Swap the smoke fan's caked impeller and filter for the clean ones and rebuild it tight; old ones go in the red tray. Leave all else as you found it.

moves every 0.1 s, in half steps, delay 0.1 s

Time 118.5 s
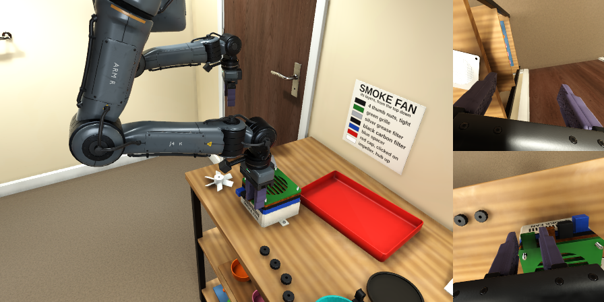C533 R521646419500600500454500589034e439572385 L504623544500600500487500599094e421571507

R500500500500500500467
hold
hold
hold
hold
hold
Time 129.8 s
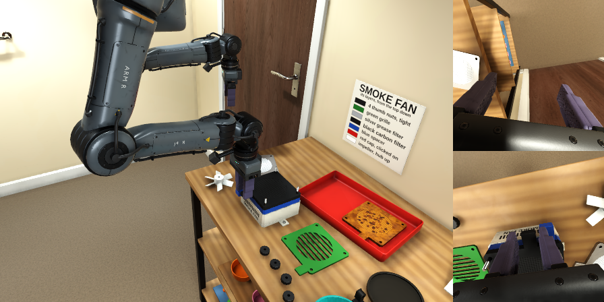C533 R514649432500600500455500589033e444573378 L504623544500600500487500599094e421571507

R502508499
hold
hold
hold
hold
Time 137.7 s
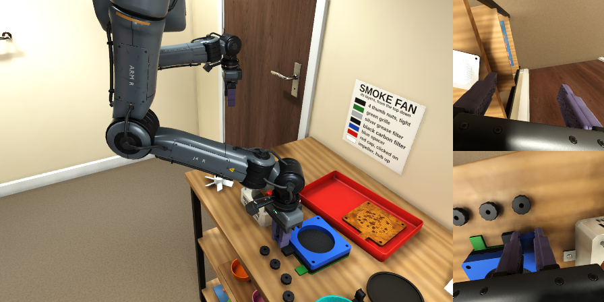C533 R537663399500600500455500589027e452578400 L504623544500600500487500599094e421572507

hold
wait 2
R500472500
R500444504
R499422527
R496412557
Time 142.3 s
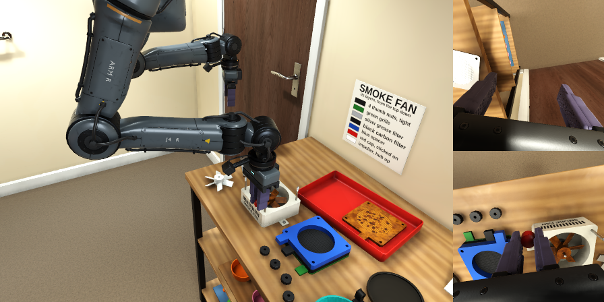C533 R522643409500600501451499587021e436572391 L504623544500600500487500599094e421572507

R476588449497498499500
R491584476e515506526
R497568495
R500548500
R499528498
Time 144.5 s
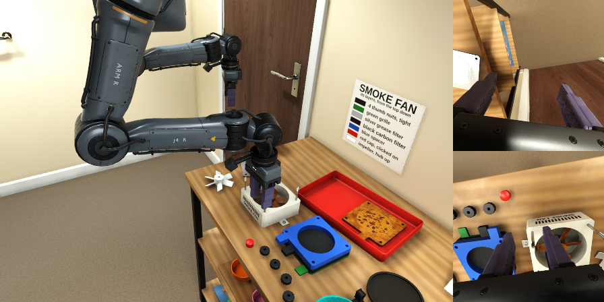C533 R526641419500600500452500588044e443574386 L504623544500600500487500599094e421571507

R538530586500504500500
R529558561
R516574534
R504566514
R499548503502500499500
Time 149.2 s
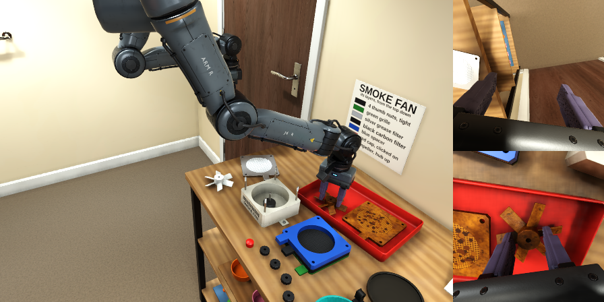C533 R583663440500600500419500558044e504573411 L504623544500600500487500599094e421571507

R496446502500498500500
R474424510500492500500
R443414520500482500500
R412430529500472500500
R394454533500466500500
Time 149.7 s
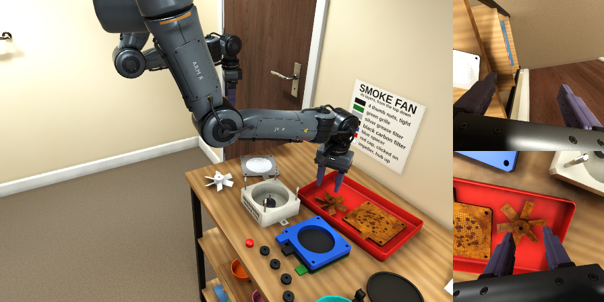C533 R579649441500600500416500555044e494577408 L504623544500600500487500599094e421571507

R387478538499464503500
R386494539499464503500
R386502539501464502500
R385502537501462502500
R387500538500462500500
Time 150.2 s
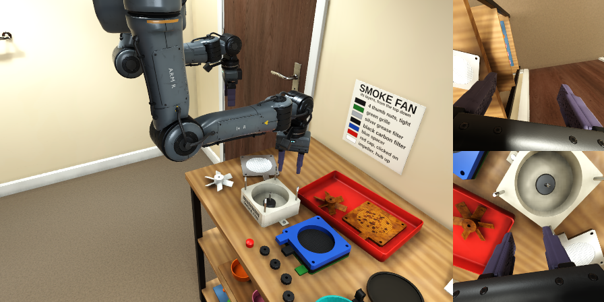C533 R547641452500600500403500522044e473580400 L504623544500600500487500599094e421571507

R389500537500464500500
R387502538501464502500
R387506538501464502500
R390528539500464500500
R394552537500466500500
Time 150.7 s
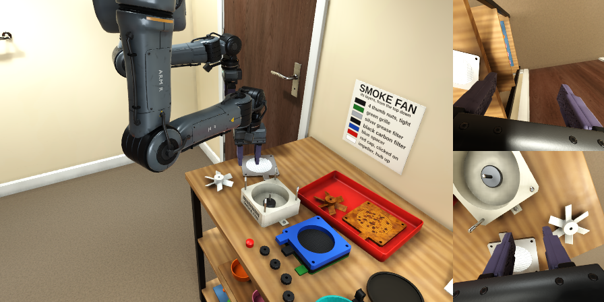C533 R516641462500600500401500487044e464579388 L504623544500600500487500599094e421571507

R410560529501472502500
R433554523501478502500
R464532513501488502500
R491510504
hold
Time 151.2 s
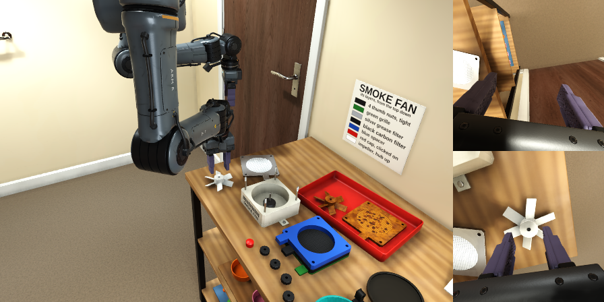C533 R494654469500600500407500464044e469579384 L504623544500600500487500599094e421571507

R500500500500500500500
hold
hold
R503512501
R501526502
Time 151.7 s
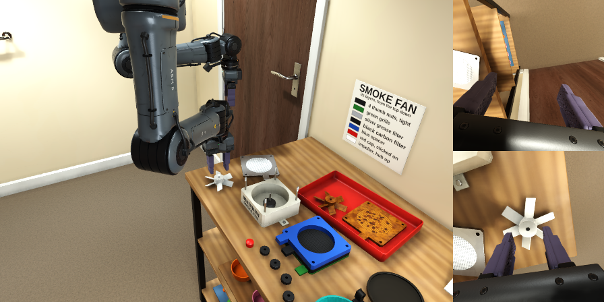C533 R494654469500600500407500464044e469579385 L504623544500600500487500599094e421571507

R501536502e502502508
R500540500e500502509
R500530500
R502516499
R500506500
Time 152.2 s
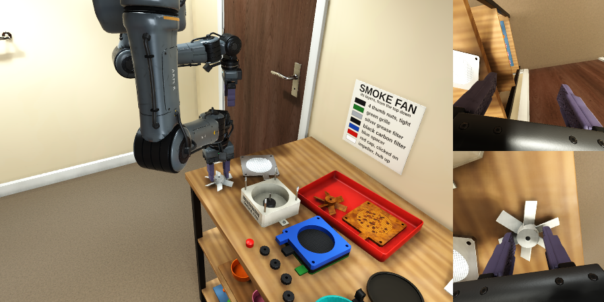C533 R494663469500600500407500464044e470579387 L504623544500600500487500599094e421571507

R500502500
hold
hold
R500500500500500500460
R500500500500500500460
R500500500500500500460
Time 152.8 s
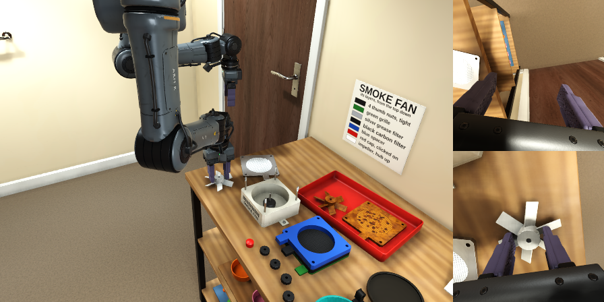C533 R495664469500600500407500464044e470579387 L504623544500600500487500599094e421571507

hold
R500500500500500500467
hold
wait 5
R500476500
R502450499500502500500
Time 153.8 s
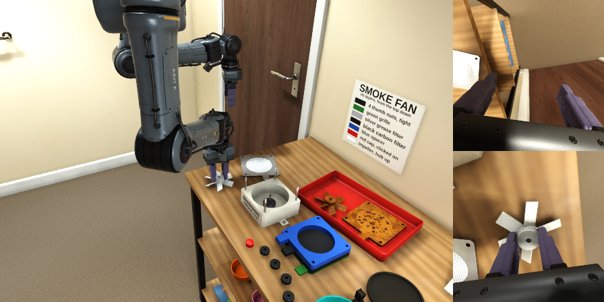C533 R495663469500600500407500464032e470579387 L504623544500600500487500599094e421571507

R516428488500518500500
R534416473500538500500
R558412455500560500500
R577412439498578501500
R587418432498588501500
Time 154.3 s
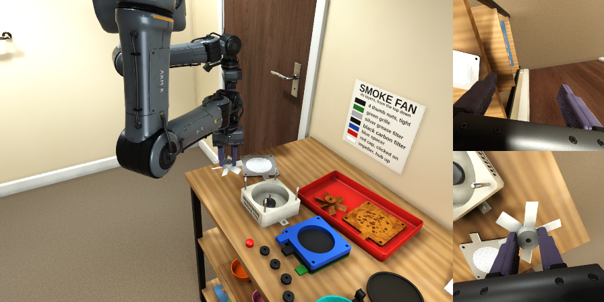C533 R504642462500600501400500498032e463578382 L504623544500600500487500599094e421572507

R587432432499588498500
R587464432499588498500
R586502435498588501500
R576544442498582501500
R565570451499572498500
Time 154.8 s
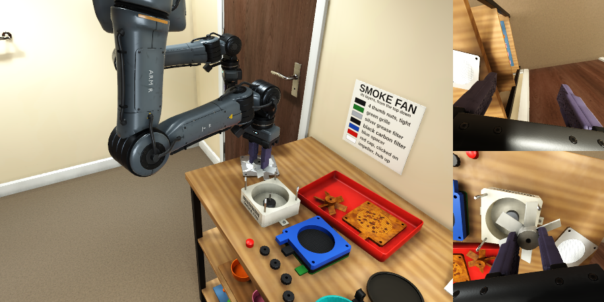C533 R528632444499600500431499573032e459578384 L504623544500600500487500599094e421571507

R538570469499546498500
R516556488499518498500
R505532497
R502510499
R500502500500500500500
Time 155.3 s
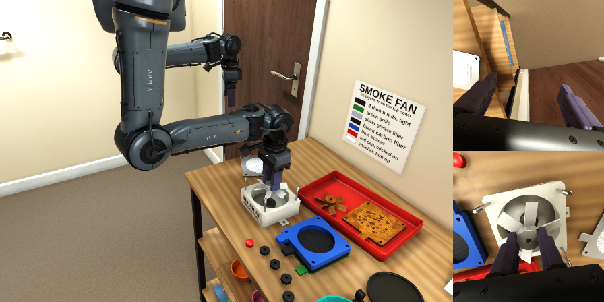C533 R535646438500600500454500589032e459579391 L504623544500600500487500599094e421571507

R498500501
R499502503
R500512500
R500522500
R498520501
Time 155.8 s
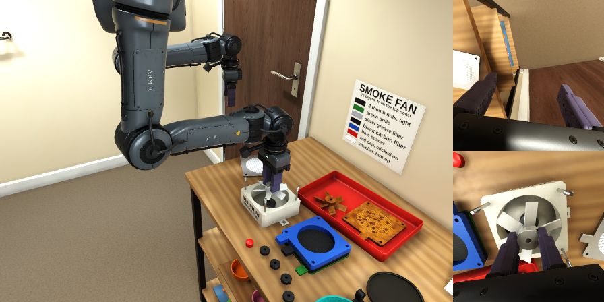C533 R535647438500600500454500589032e459579391 L504623544500600500487500599094e421571507

R498512501
R500506500
hold
R500500500
hold
R500502500
R500510500
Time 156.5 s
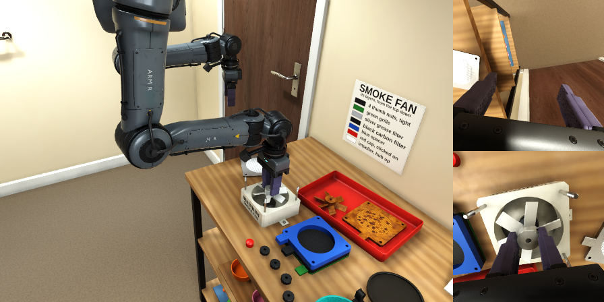C533 R535650438500600500454500589032e459579393 L504623544500600500487500599094e421571507

R500518500
R500526500
R500532500
R500526500
R500514500500500500512
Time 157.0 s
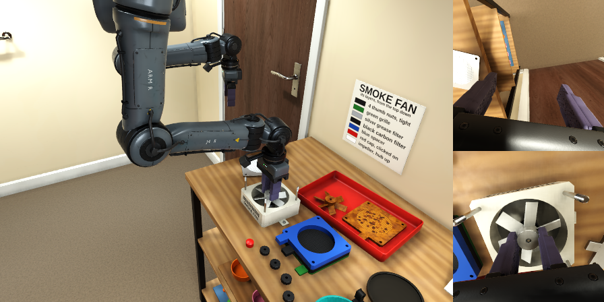C533 R535655438500600500454500589032e459579395 L504623544500600500487500599094e421571507

R500506500
hold
hold
hold
hold
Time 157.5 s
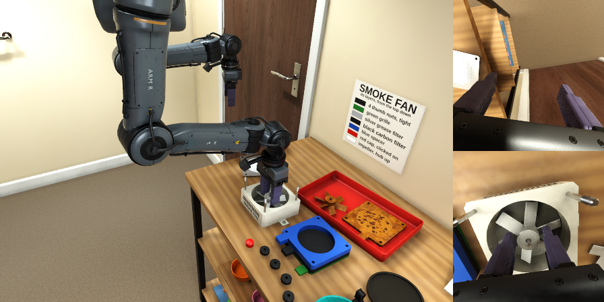C533 R535658438500600500454500589044e459579396 L504623544500600500487500599094e421571507

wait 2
R500478500
R498456496500500500490
R492436484
R485426467500498500500
R473432442500494500500
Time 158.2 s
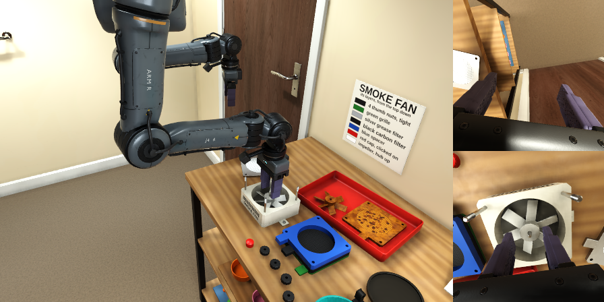C533 R534649437500600500454500589044e457579392 L504623545500600500487500599094e421572507

R463452418501492502500
R458490407501490502500
R456528408500490500500
R456560408497492499500
R460574411498492501500
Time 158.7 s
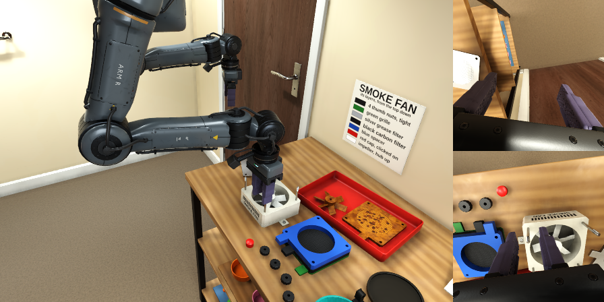C533 R526641418500600501448499586034e439573389 L504623544500600500487500599094e421572507

R467568431500494500500
R478550459500496500500e489496534
R491528480e499500512
hold
hold
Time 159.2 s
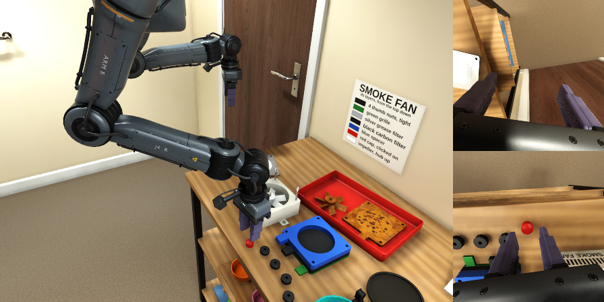C533 R517657400500600501443499582034e432571401 L504623544500600500487500599094e421572507

hold
R502508499500480500500
R502520499500464500500
R502536499499474498500
R500546500
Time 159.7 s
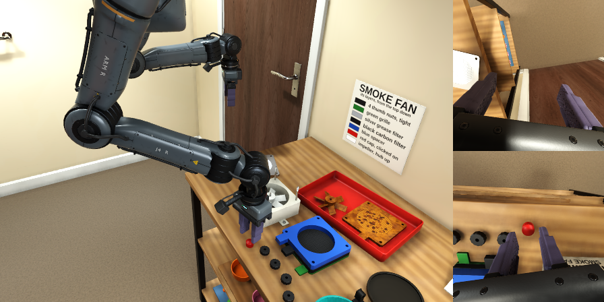C533 R517659400500600500433500574034e433571398 L504623544500600500487500599094e421572507

R500538500
R503522501500500500500
hold
hold
hold
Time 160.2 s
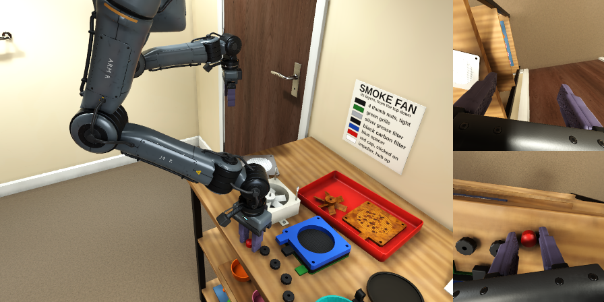C533 R518667400500600500430500571034e436572397 L504623544500600500487500599094e421572507

R500500500500500500466
hold
hold
hold
hold
hold
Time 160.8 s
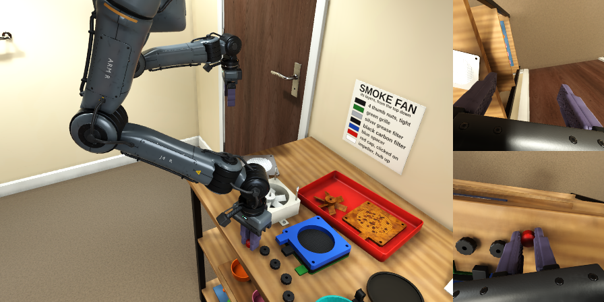C533 R518667400500600500430500571021e436572397 L504623544500600500487500599094e421572507

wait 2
R500476500
R500448500
R502428508500502500500
R510416522500506500500
R524410551501512502500
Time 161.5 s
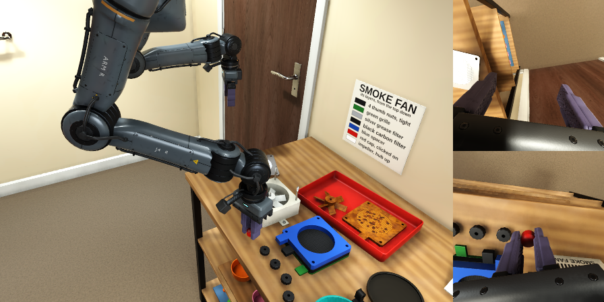C533 R518655402501600500431500572021e433571397 L504623544500600500487500599094e421572507

R538414580501518502500
R545438596500520500500
R546468598500522500500
R545508600501524502500
R544540597501522502500
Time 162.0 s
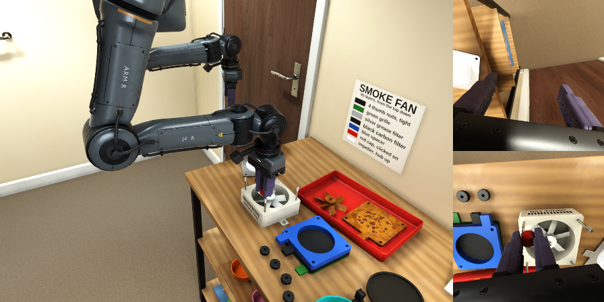C533 R529639424500600500445501583021e445575385 L504623544500600500487500599094e421572507

R532552573502516499500
R521548543502510499500
R507530519
hold
R500500500
